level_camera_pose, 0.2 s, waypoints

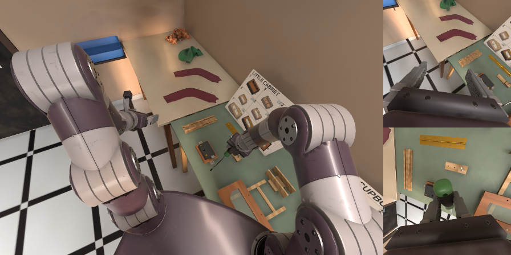R 191 688 382, -8 94 34, 73 29 -62, 32. L -201 555 474, 17 66 73, 96 5 -27, 94. Base. Camera 866, 0 81 59, 100 0 0
R548672346492594534573529438032 L450639369517566573596505473094 B500500500

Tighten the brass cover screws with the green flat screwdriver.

R558679343477597511559523423001 B500499500
